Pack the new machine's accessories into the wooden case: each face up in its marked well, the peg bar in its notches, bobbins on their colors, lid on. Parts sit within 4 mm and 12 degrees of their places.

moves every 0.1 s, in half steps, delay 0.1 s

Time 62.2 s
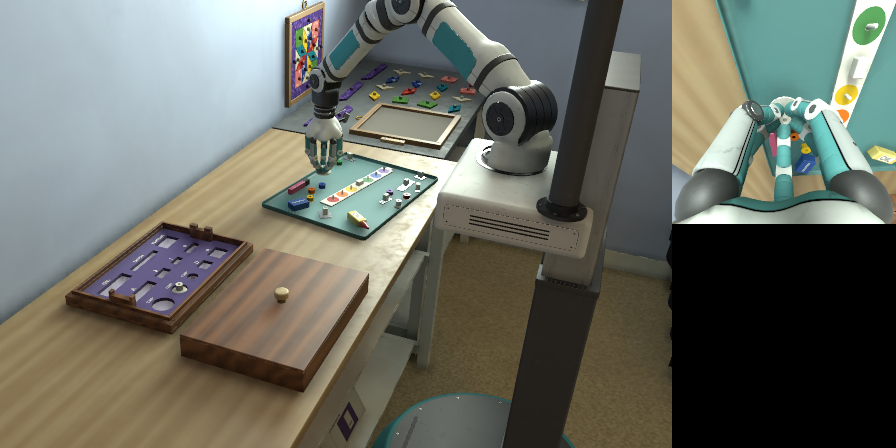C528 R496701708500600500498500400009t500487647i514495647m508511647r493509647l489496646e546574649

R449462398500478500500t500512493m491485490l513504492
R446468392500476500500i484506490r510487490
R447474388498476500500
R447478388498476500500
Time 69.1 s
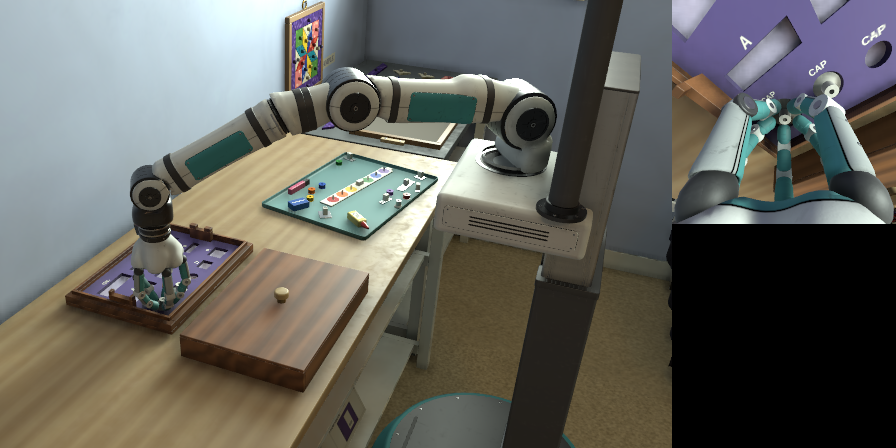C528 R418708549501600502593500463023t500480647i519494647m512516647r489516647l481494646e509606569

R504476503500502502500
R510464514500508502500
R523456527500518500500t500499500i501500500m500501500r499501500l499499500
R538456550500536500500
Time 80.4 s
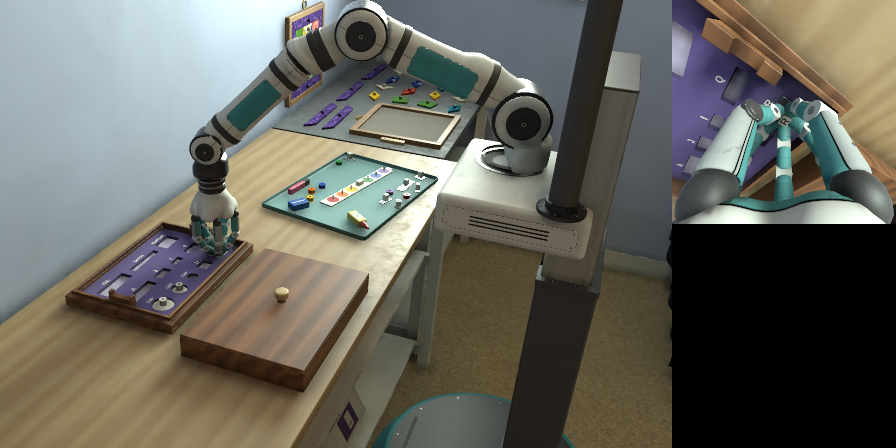C528 R438708602503600501579498439009t500488646i513496647m507510646r492511646l487496646e515580595

Ri501500500m500501500r500501500l499500500
hold
Rt500500499i500500499m500501499r500501499l499500499
Rt500499499i501500499m501501499r499501499
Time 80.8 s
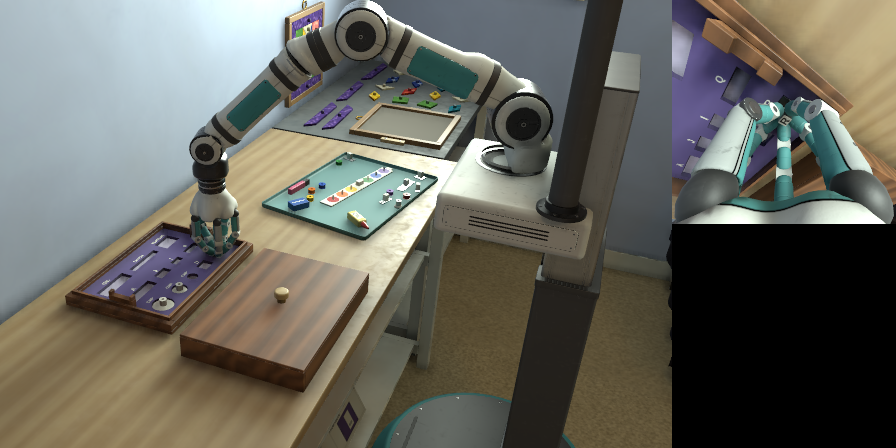C528 R438708602503600501579498439013t500486647i515495648m508511647r491512647l485495647e515580595

Rt500495500i504499500m503503500r497503500l496498500
Rt500496500i504498499
Ri503499500r499502500l498499500
Rr500501500
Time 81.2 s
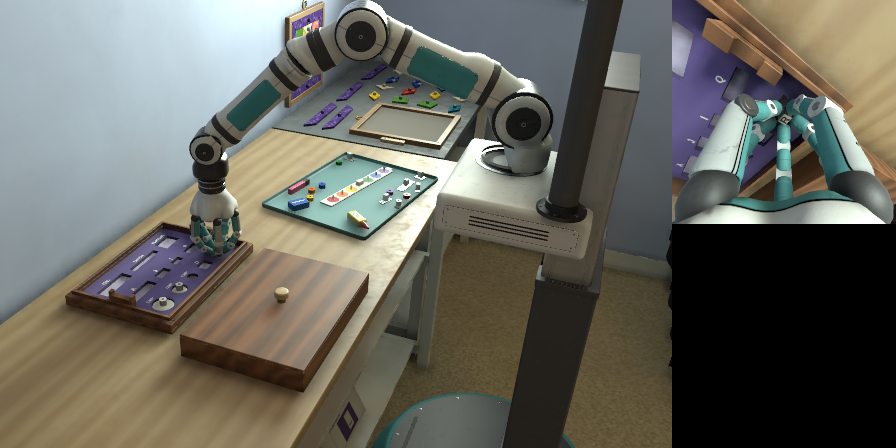C528 R438708602503600501579498439020t500482646i518494647m510514646r489515647l482494646e515580595

Rm501501500
Rt500499501
Ri499500500
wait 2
R504488503
R503476505
R510462514500504500500
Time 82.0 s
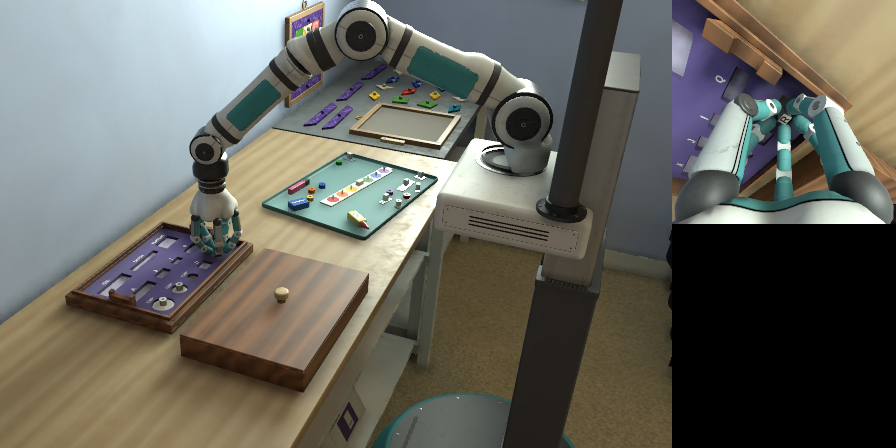C528 R438707602503600501579498439022t500481647i518494647m511515647r489515646l482494646e515579595

R518456529500510500500
R531456555500520500500
R542462578500530500500
R553468598500536500500
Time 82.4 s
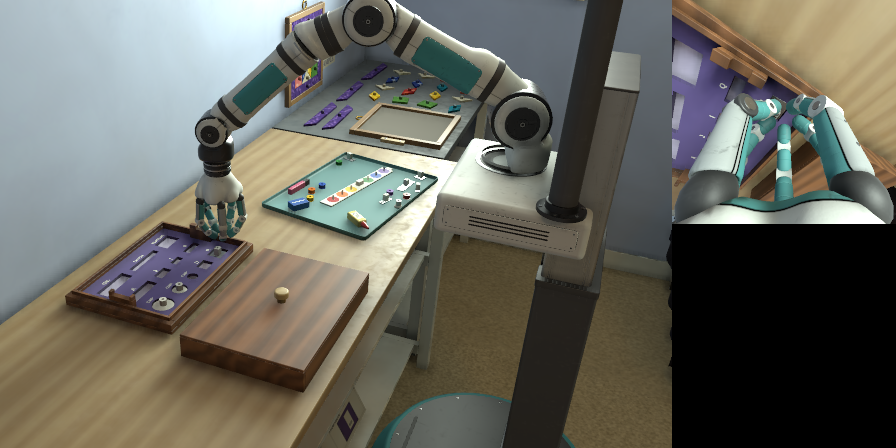C528 R442699608503600501574499433022t500481647i518494647m511515647r489515646l482494646e519572598

R560476609500540500500
R561484613500542500500
R561490613500544500500t500499500i502500500m501502500r499502500l498500500
R561492613500544500500t500496500i504499500m502504500r497504500l496499500
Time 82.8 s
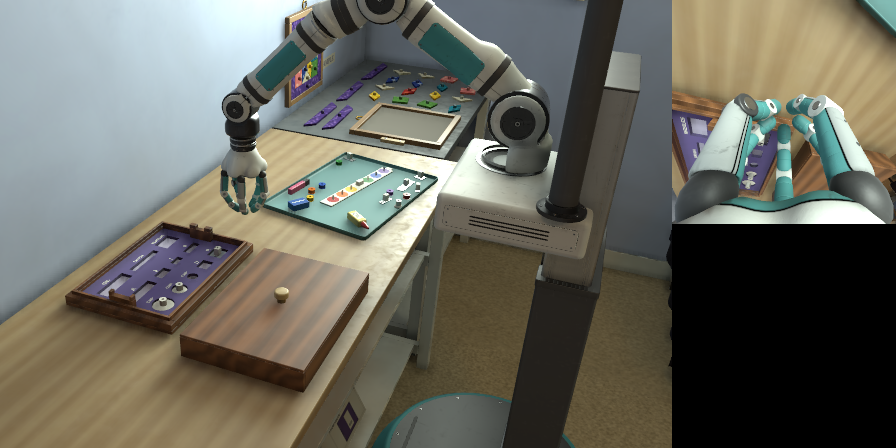C528 R454694631502600500551499414022t500481647i518494647m511515647r489515646l482494646e526565609

R561494613500542500500
R561498613502542500500i503499500
R563500616502542500500m501501500
R561500615500542500500
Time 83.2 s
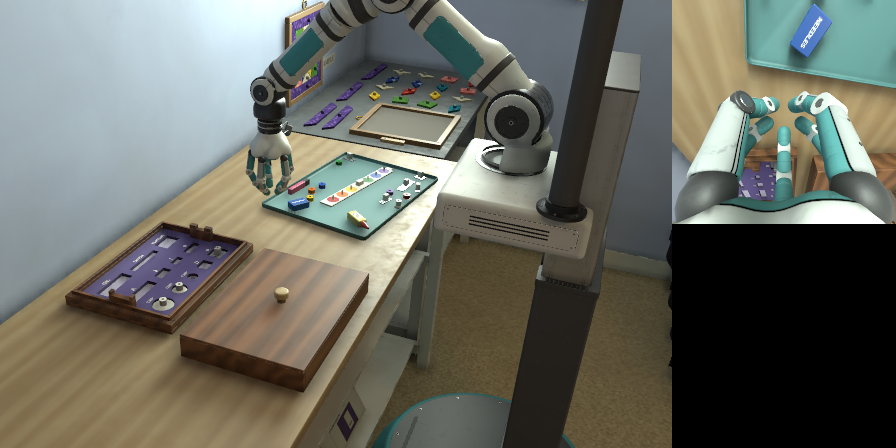C528 R467693656502600499520499402030t500477647i521493647m513519647r486519646l479493646e533563621

R561502613500542500500
R562504611502542500500
R561504613502542500500t500502500i498501500m499499500r501499500l501500500
R561506613502542500500r501498500
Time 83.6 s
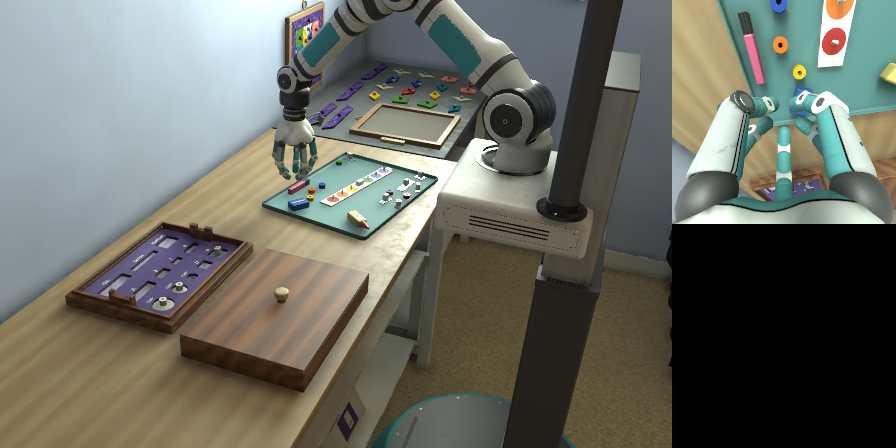C528 R480694682501600498487498401031t500477647i522493647m514519647r486519646l478493646e540565634

R561508613502544500500t500502499i498501499r501499499
R562510611502544498500t500502500i498500500r500499500
R562510611502542498500t500501500i499500500m500499500
R560512611502542500500t500501500i499500500r500499500
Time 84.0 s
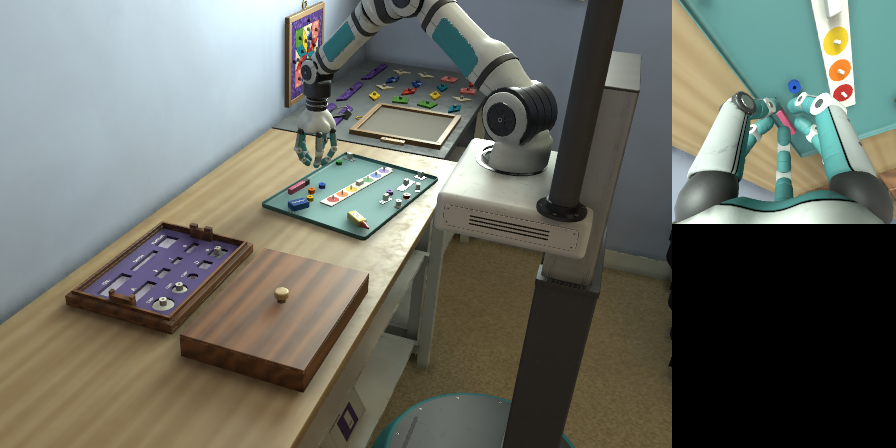C528 R493696707500600499455499410027t500479646i520494646m513518646r487518646l479493646e546571646

R560512611502542500500t500501500r501500500
R560514609502542500500i499501500m499499500r501500500
R558516607502540500500i498501500l501501500
R552516594502536500500i499500500
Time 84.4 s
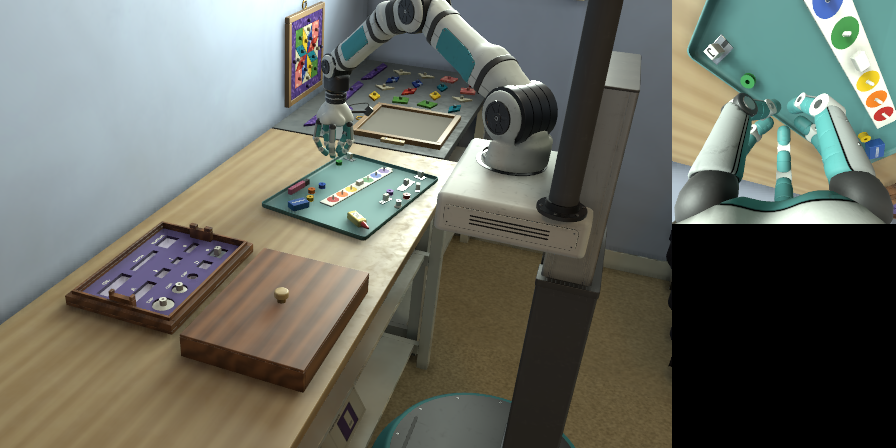C528 R506699732500600499429499429026t500480647i519494647m513517647r487517646l479493646e552583658

R544516579502530500500t500501499i498500499m499499499r500499499
R534514559502522500500t500501500i501500500m499499500r501498500l502500500
R525514540502516500500t500499500i501500500
R513510522502510500500t500499501r501499501
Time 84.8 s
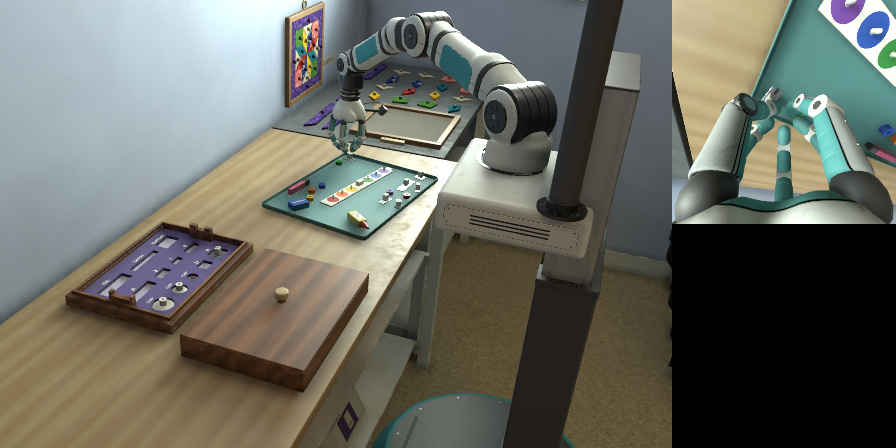C528 R516703750500600499415499447023t500481646i518494646m512516646r488517646l480494646e557599666

R507508511502506500500
hold
hold
hold
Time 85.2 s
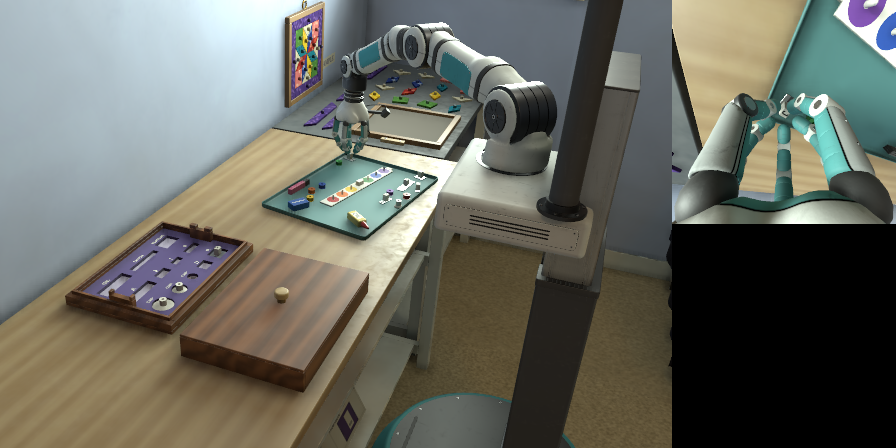C528 R518705754500600500412499452023t500480647i519494646m511516646r489516647l482494646e558605668

hold
hold
R501496496
R501496494
hold
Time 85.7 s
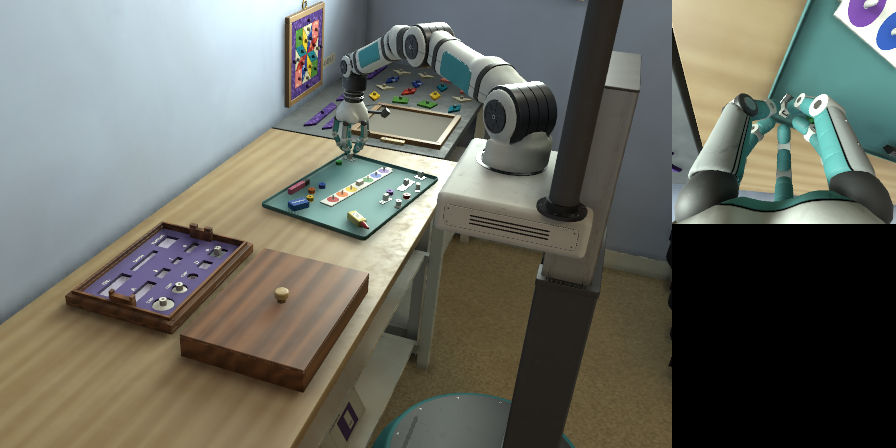C528 R518705754500600500412500452023t500480647i519494646m511516646r489516647l482494646e558604668

R500498498
R500498498
hold
R500500498
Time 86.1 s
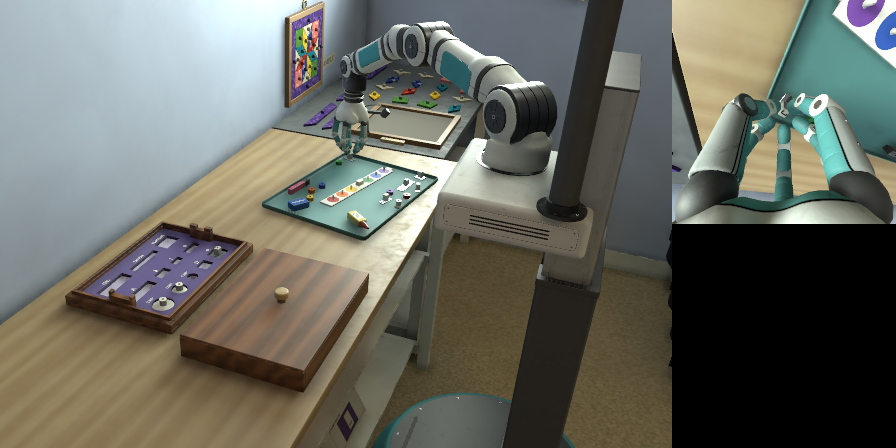C528 R518705753500600500412500452023t500480647i519494646m511516646r489516647l482494646e558604668

R498504498500502500500
R499510496
R501512496
R503510496
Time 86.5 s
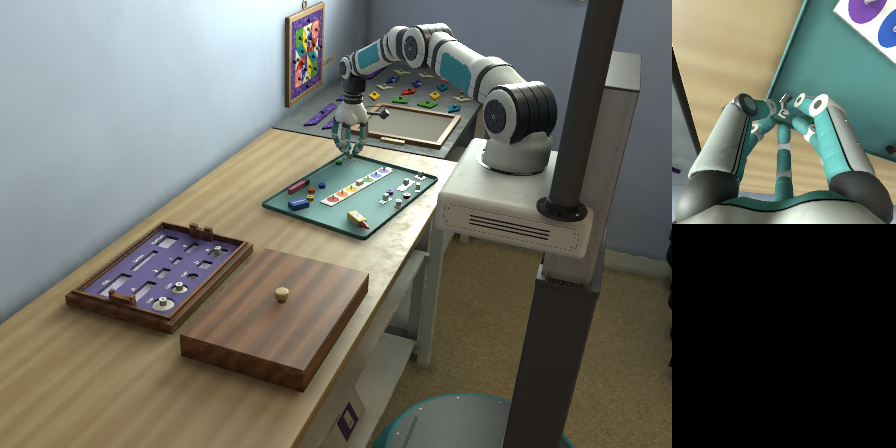C528 R517707753500600500412500453023t500480647i519494646m511516646r489516647l482494646e558605668

R502508498
R502506498
R500504498
R500502498
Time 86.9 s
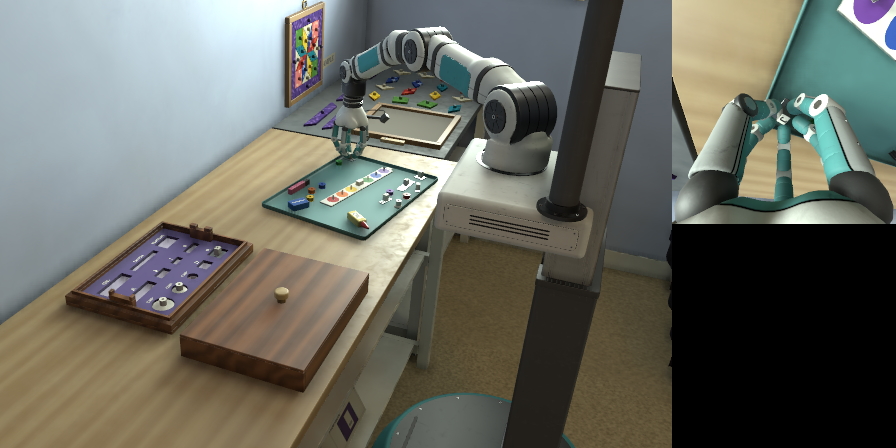C528 R517709753500600500412500453023t500480647i519494646m511516646r489516647l482494646e558607668

R500504498
hold
hold
Rt500503499i499500500m499499500r501499500
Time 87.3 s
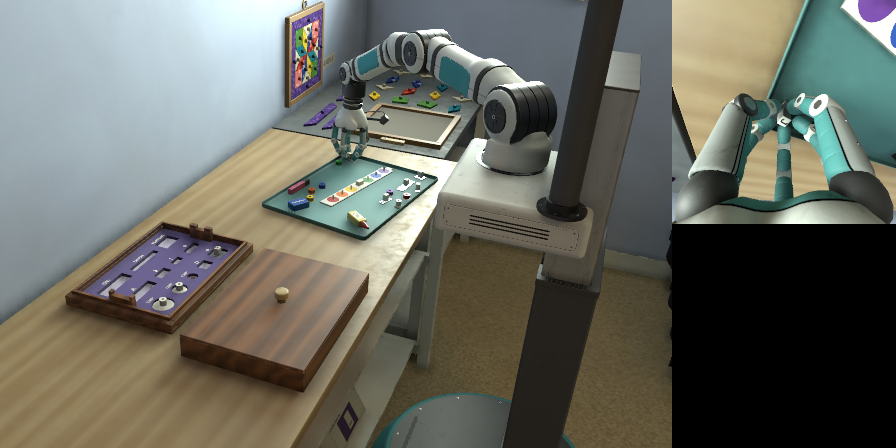C528 R517711753500600500412500453023t500480647i519494646m511516646r489516647l482494646e558608668

Rt500506499i496501500m497496500r503496500l504502500
Rr503496500
Rt500505500i495502500m497496500r503495500l504502500
Rt500504500i495502500m497496500r503495499l505501500
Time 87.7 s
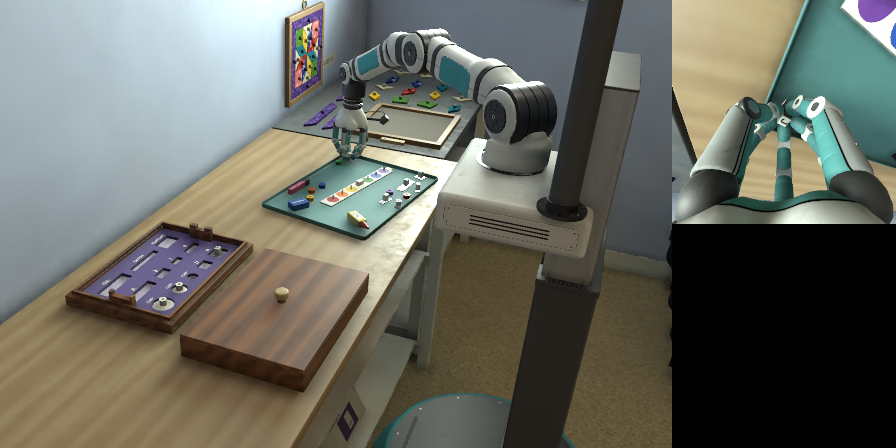C528 R517711753500600500412500453014t500486646i516495647m509513647r491513647l485495646e558608668

Ri497501500m497496500r501499499l504501500
Rt500501500m499499499r502498499l501500500
Rt500505497i492503495m496494495r505493495l506502496
Rt500509495i486504492m492489492r509487492l512504492
Rt500512492i482506488m490485489r512484488l516505489
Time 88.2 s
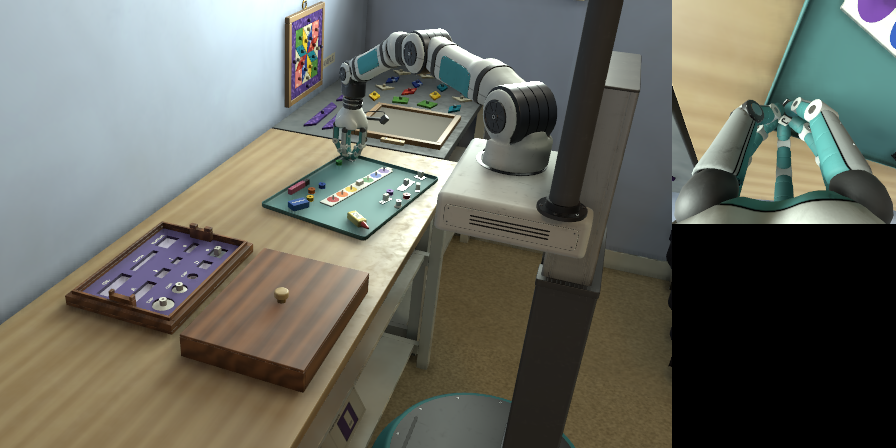C528 R517710753500600500412500453011t500487647i514496647m508511647r492511647l487496647e558608668

Rr511485489
Rt500511493m491487490r511487490l515504491
Rt500511494i483505489
hold
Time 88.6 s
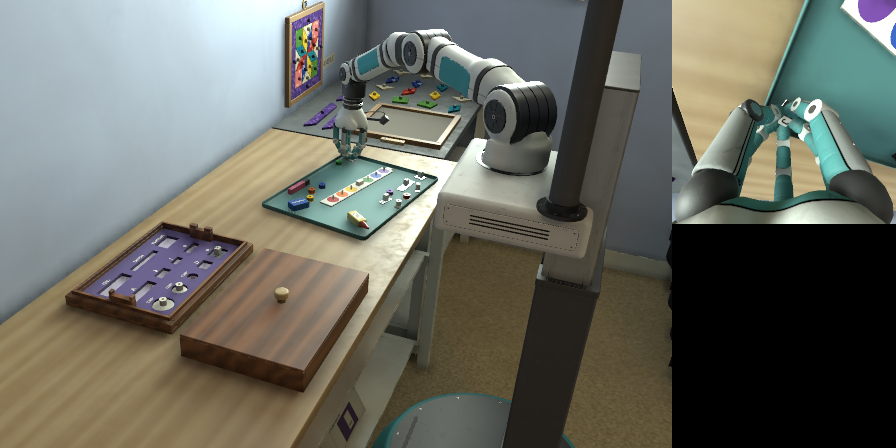C528 R517711753500600500412500453008t500488646i513496647m507510646r492510646l488497646e558608668

hold
R499482494502500498500
R494466487502502498500
R482456469502506500500
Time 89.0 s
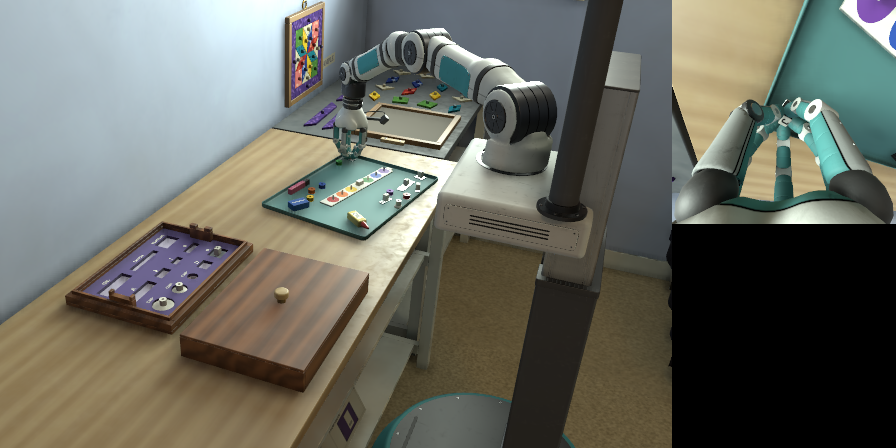C528 R517710753500600500412500453008t500488646i513496647m507510646r492510646l488496646e557607668

R473456450500508500500
R459456430500512500500
R447458412500516500500
R441464397500520500500
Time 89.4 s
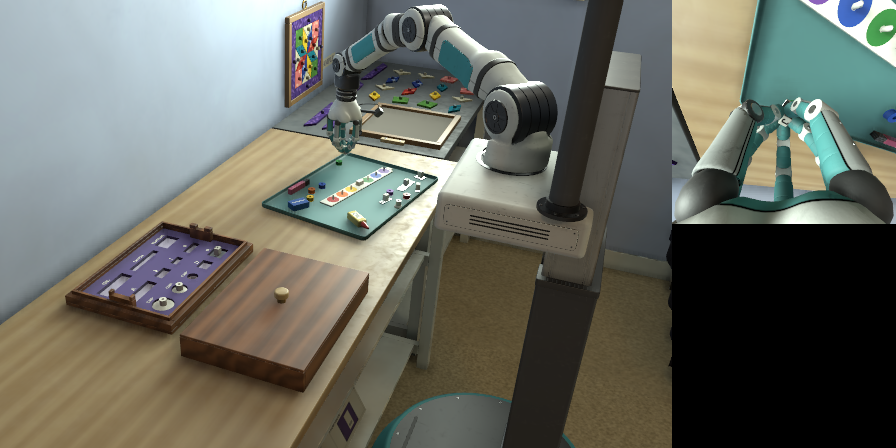C528 R511701743500600501409501459008t500488646i513496647m507510646r492510646l488496646e554591663

R438470391498520500500
R436474390498520500500
R436478390498522500500
R434482388500522500500
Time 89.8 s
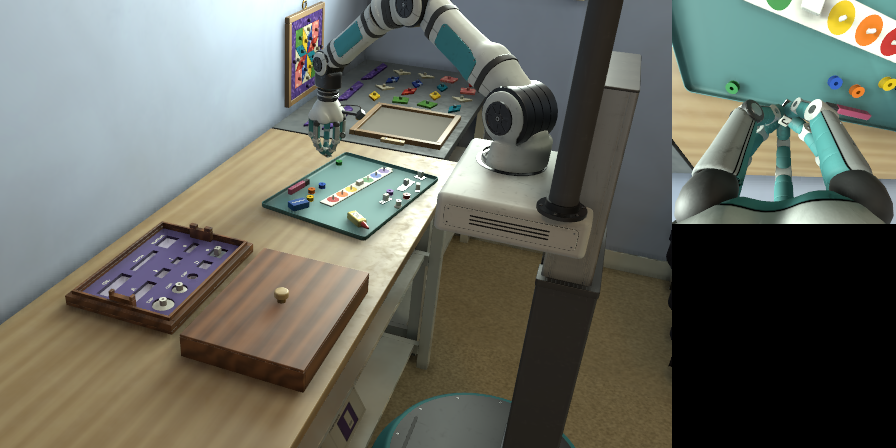C528 R497694720500600501404501473008t500488646i513496647m507510646r492510646l488496646e548575651

R434484388500520500500
R436486390498520500500r512488490l515503491
R436490390498522500500
R434492390500522502500
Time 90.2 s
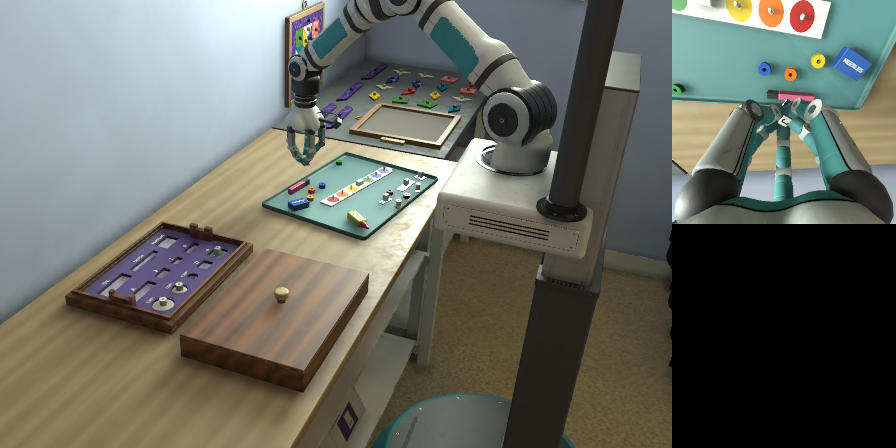C528 R482691696501600501401501489008t500488646i513496647m507510646r492510646l488496646e542567639

R434494388500520502500
R436494390498520500500
R436496390498522500500
R436496390498522502500
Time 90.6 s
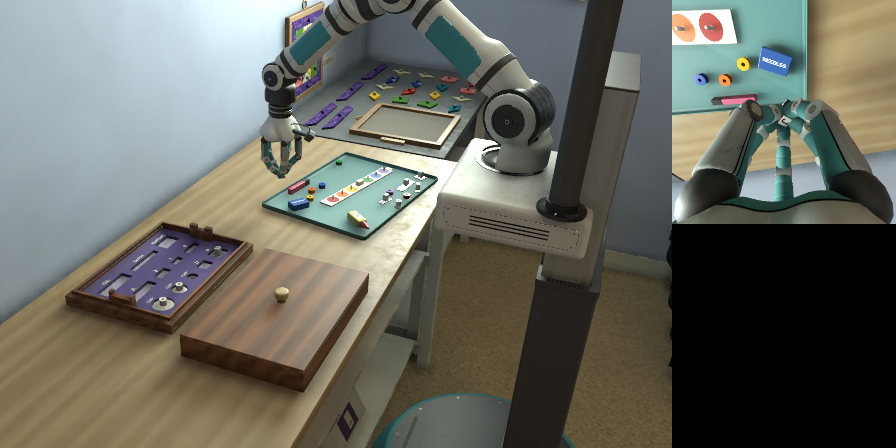C528 R468690671501600501400501505008t500488646i513496647m507510646r492510646l488496646e535564627

R436498390500520502500
R434500390500520500500
R434502390498522500500
R436504390498522502500
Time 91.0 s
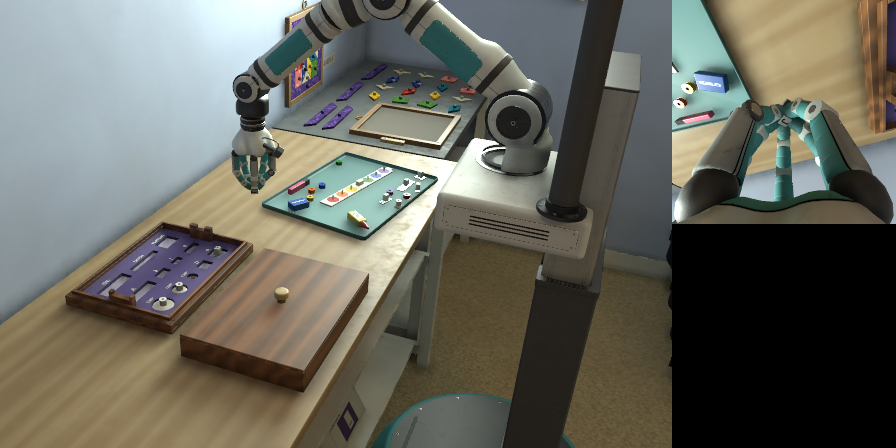C528 R453690647501600501402501522008t500488646i513496647m507510646r492510646l488496646e528566616

R438506391500520502500
R436506390500520502500i482506489m492486491l515502491
R436508392498522502500
R436512392498522502500
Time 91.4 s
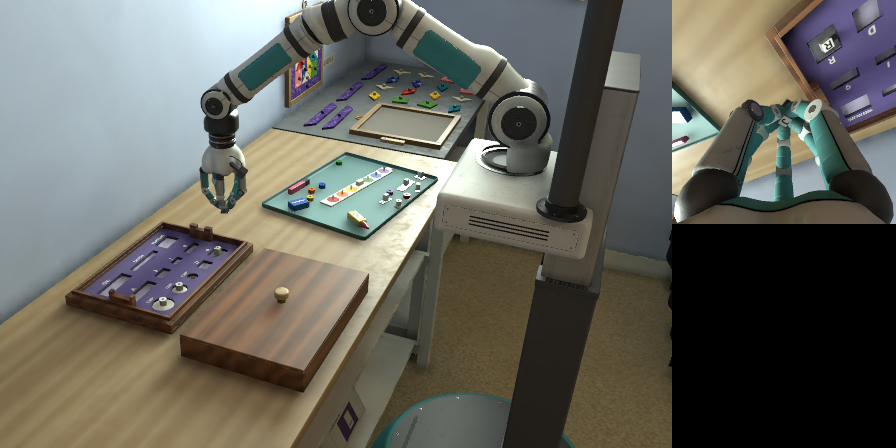C528 R438692623501600501407500537008t500488646i513496647m507510646r492510646l488496646e520571604

R438514393500520500500
R438518393500520500500
R439522397500520502500
R446526408500518502500
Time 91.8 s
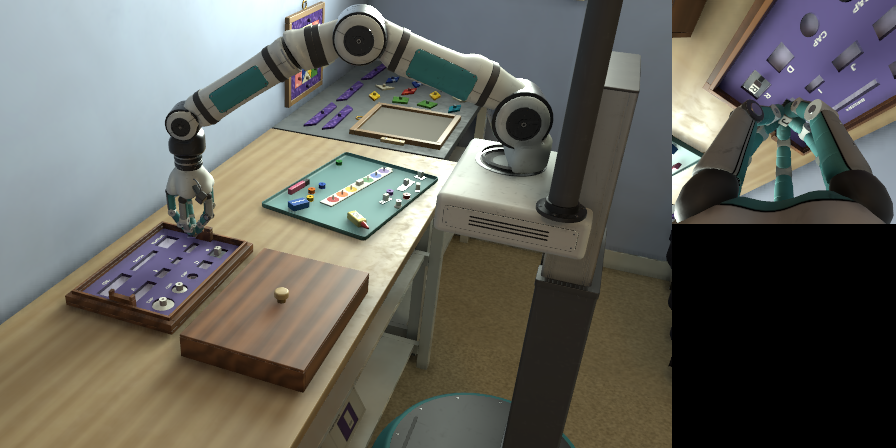C528 R424695598502600501415501552008t500488646i513495647m507510646r492510646l488496646e513584593

R456530423500514502500
R469532445498510502500
R481530465498508502500
R490522483r512489490
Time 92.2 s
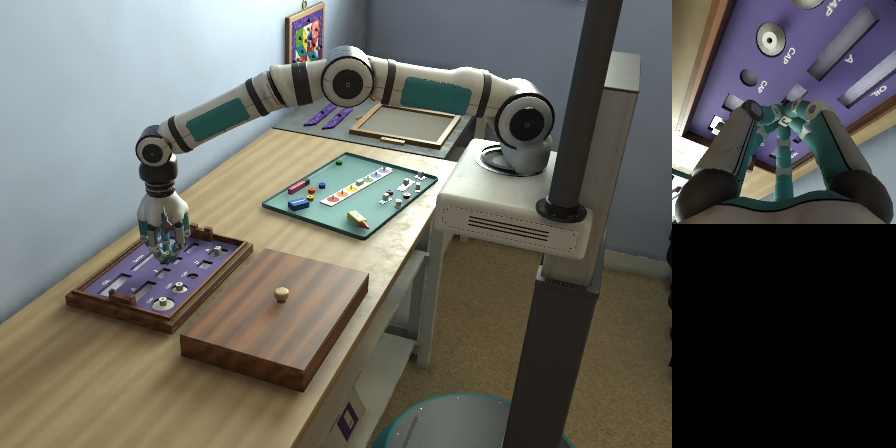C528 R413702581501600501421501561008t500488646i513495647m507510646r492510646l488496646e508602585

R497516492
R500506498500500502500
hold
hold
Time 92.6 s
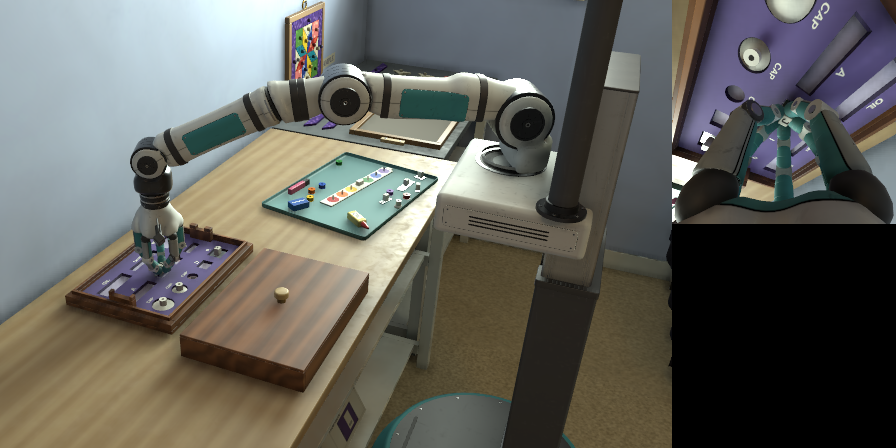C528 R411706578501600501422500563008t500488646i513495647m507510646r493510646l488496646e507608583

hold
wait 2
R505498505
hold
Rt500512493i482506488r512489491l515501492
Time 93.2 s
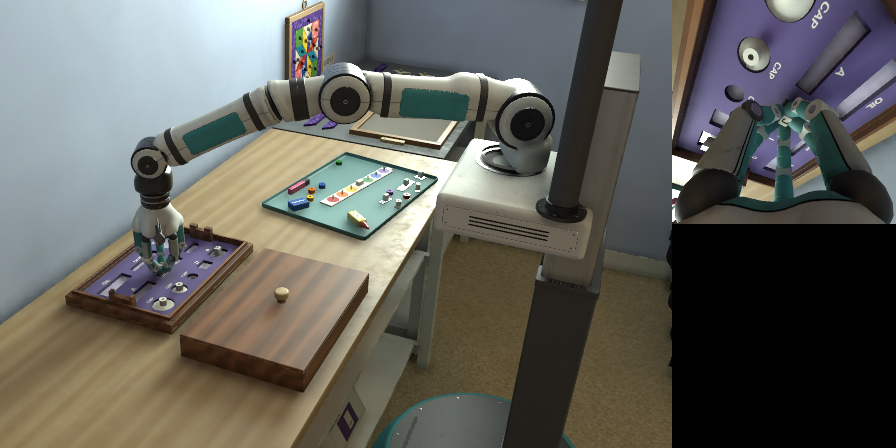C528 R411706579501600501422500563008t500488646i513495647m507510646r493510646l488496646e507607584

R504496501
hold
hold
hold
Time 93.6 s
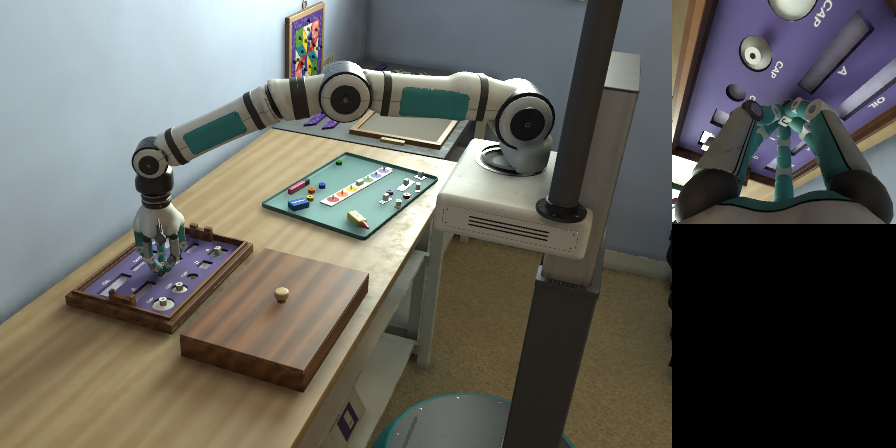C528 R412706579501600501422500563008t500488646i513495647m507510646r493510646l488496646e507607584

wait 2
R502498502500502502500
R501498504497502504500
R503500505
R504504503
R502506500
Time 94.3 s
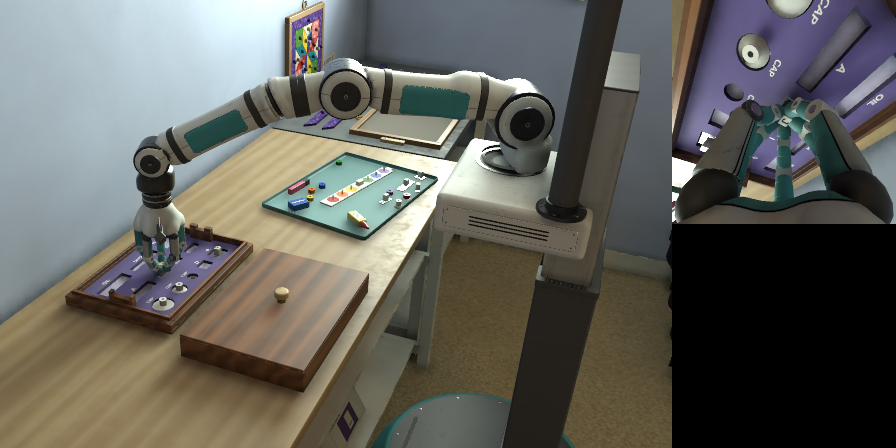C528 R412707579499600500423500564008t500488646i513495647m507510646r493510646l488496646e507606584

R504504501
Ri481507488r511490492l514501492
hold
hold
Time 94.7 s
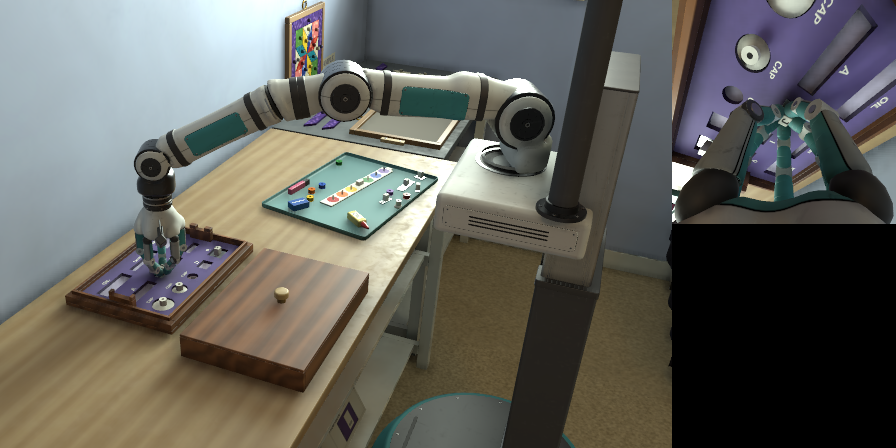C528 R412708579499600500423500564008t500488646i513495647m507510646r493510647l488496646e507607584

R502498502
hold
hold
Rt500509495i486505491m493490493r509492494l511501494
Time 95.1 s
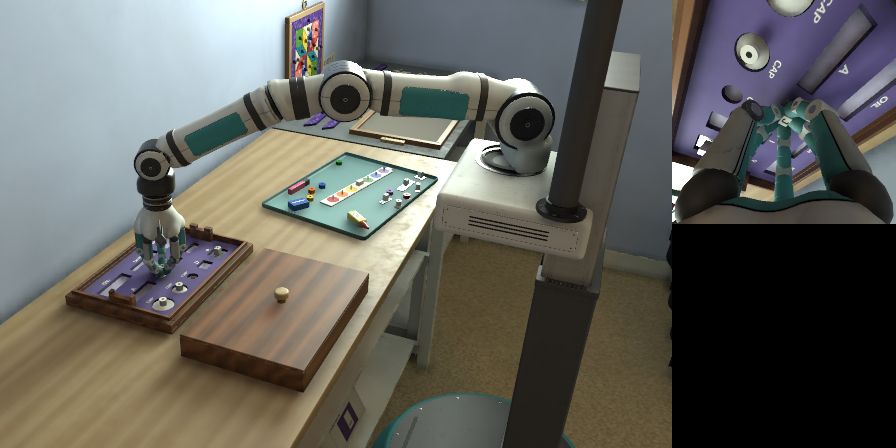C528 R411708579499600500423500564008t500488646i513496647m507510646r493510647l488496646e507607584

Rt500503498i495502497m498496498r503497498l504500498
Rt500499500i501500500m501500500r500501500l499500500
hold
Rm500501500r500501500l499500500
Rt500499499i500500499m500501499r499501499
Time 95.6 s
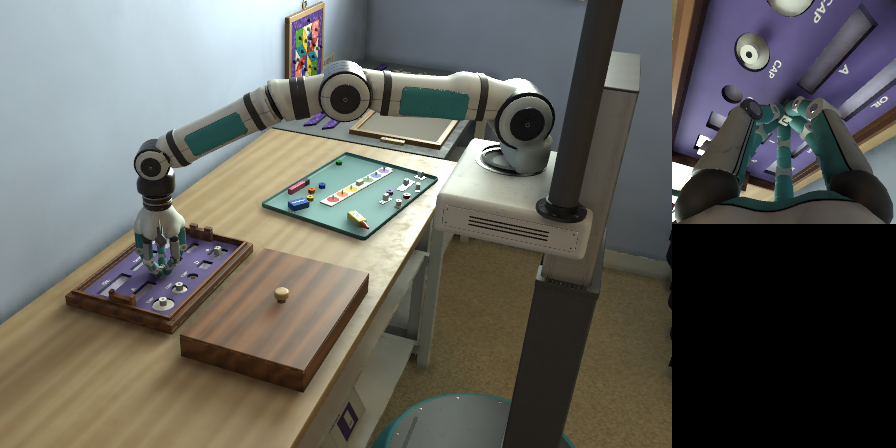C528 R411708579499600500423500564012t500486647i516495647m509511647r492511647l486496646e507607584

Rt500497499i502499499m501502499r498502499l497499499
Rt500495499i504499499m503503499r497504499l496498499
Rt500497500i504499500r498503500l497498500
Rt500498501i501500501m502502501l498499501
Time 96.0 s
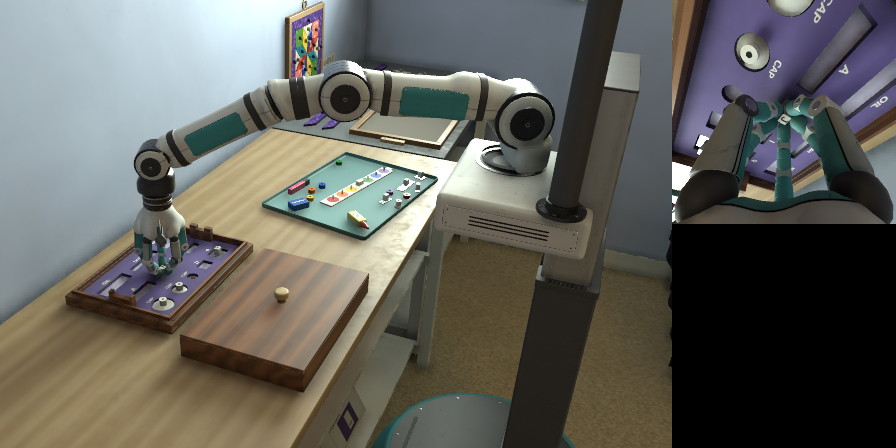C528 R411708579499600500423500564018t500483645i518494646m510513646r490514646l484495645e507607584

Rt500499501
Ri499500500
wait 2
R504488501
R504476503
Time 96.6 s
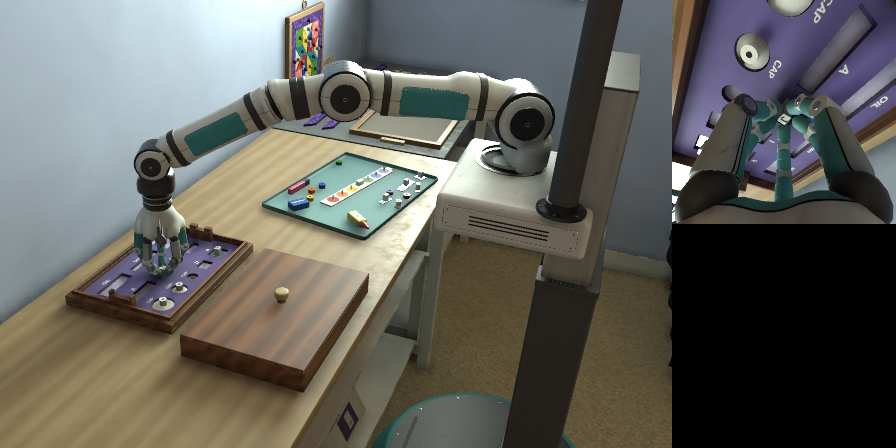C528 R412708579499600500423500564021t500481646i518494647m511515647r489515646l482494646e507607584

R507462511500504500500
R515454526500510500500t500498500i501500500m501502500r499502500l498500500
R525452552500518500500
R538460574500524500500i501500500
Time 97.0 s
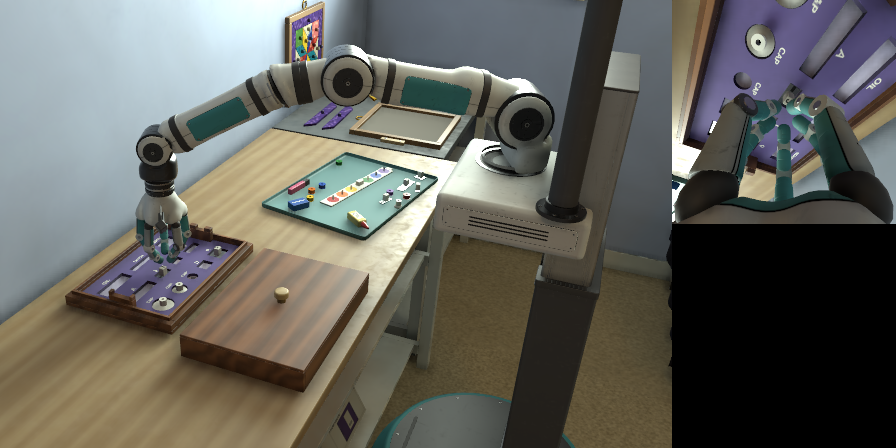C528 R413700583499600500426499568023t500480646i518494647m512516647r489516646l482494646e508599585

R552470592500528500500
R563478599500530500500
R571484600500530498500
R578488597500528498500t500498500i502499500m501501500r499502500l498499500
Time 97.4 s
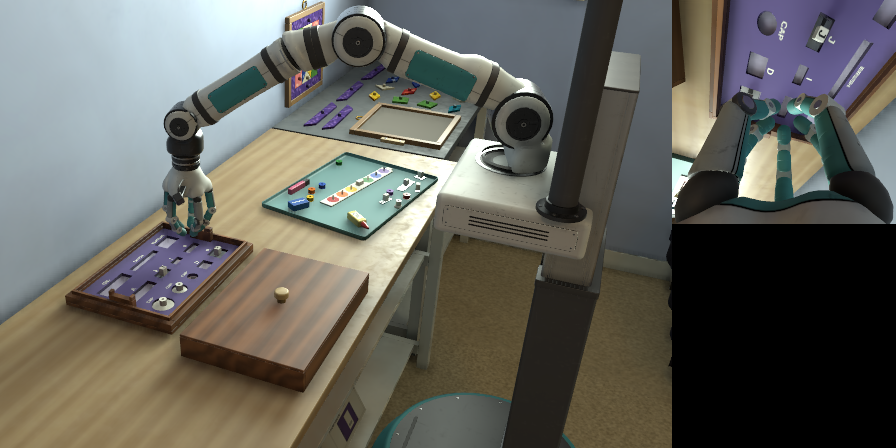C528 R425694604499600500443499582025t500480646i519494647m512517647r488517646l480494646e513583594

R582492594500526498500t500496500i504498500m502503500r498503500l496499500
R584496592500526500500
R587498588500524500500i503499500l498499500
R591498587500522498500
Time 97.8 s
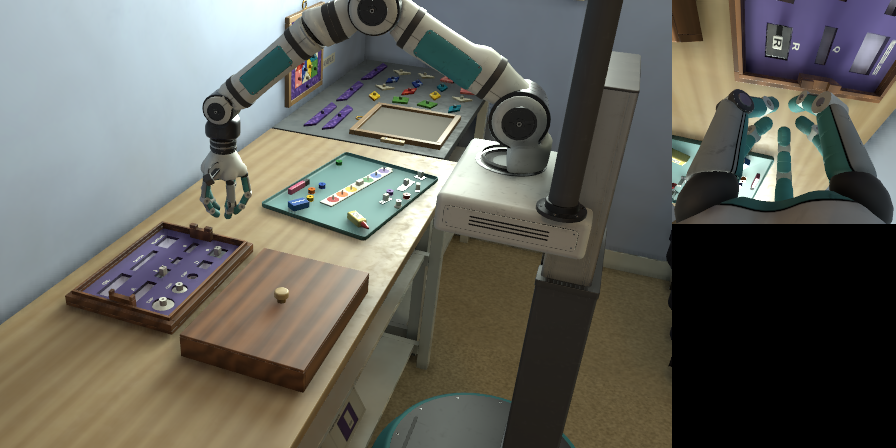C528 R443693624499600500460500592031t500476646i522492647m514519647r486519646l477493646e521570604

R594500583500522498500
R596500580502522498500
R599500576502520498500
R601502572500520500500t500501500i499501500m498498499r500499500l501500500
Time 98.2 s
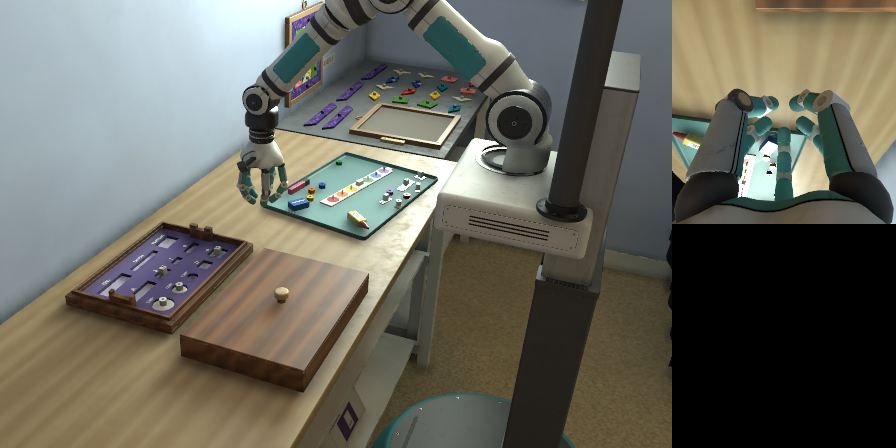C528 R463694642499600500476500597032t500476646i523492647m514520647r486519646l477493646e531561613

R606504569500520500500m499499499
R606504565500520498500m499498500
R609504561500520498500t500501500i499500500
R611506558500518500500m499500500
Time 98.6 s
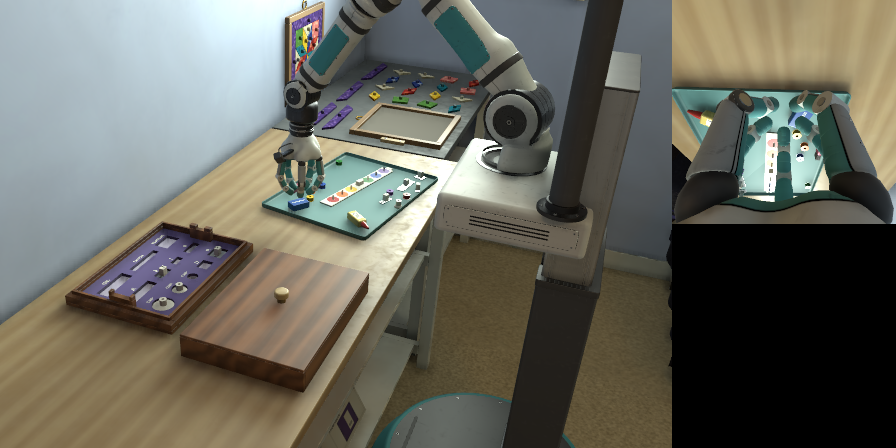C528 R486695657499600500491500600030t500477646i522493647m513518646r486519646l478493646e541555621

R612508552500518500500i498500500m499500500r501499500l501501500
R613508546500518498500t500501500i499500500m499499500r501500500l501500500
R616508540500520498500m500499500
R618510536502520498500i499501500m499498500r500499500l501500500
